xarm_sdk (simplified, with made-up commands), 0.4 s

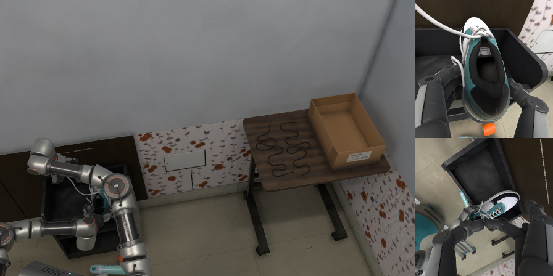R 679 -89 695, 12 -10 -99, 80 -58 16, 0, tips 0 -8 128, 23 81 144, 0 9 130, -23 81 144. L 603 -184 470, 84 -34 -43, -38 -93 -1, 75, tips 0 48 145, 23 -42 147, 0 -44 147, -23 -47 147. Base. Camera -541 -318 2212, 60 -22 -77, -36 -93 -2
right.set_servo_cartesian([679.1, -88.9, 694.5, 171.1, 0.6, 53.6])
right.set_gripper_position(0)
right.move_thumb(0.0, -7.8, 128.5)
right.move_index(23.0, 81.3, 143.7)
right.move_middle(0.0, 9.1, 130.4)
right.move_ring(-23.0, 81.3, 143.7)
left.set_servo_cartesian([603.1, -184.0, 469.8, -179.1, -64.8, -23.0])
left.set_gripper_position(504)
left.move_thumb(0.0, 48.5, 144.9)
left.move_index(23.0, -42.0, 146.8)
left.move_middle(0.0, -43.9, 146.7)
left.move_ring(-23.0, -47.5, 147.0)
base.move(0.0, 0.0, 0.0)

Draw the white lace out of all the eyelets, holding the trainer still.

right.set_servo_cartesian([684.3, -39.2, 638.5, 170.9, 0.4, 53.8])
right.move_thumb(0.0, 3.9, 120.0)
right.move_index(23.0, 77.9, 144.9)
right.move_middle(0.0, -10.5, 116.7)
right.move_ring(-23.0, 77.9, 144.9)
left.set_servo_cartesian([603.7, -184.2, 469.5, -179.0, -64.7, -23.2])
left.set_gripper_position(404)
left.move_thumb(0.0, 23.9, 142.0)
left.move_index(23.0, -27.0, 145.5)
left.move_middle(0.0, -28.7, 145.5)
left.move_ring(-23.0, -35.1, 146.8)
base.move(0.0, 0.1, 0.0)
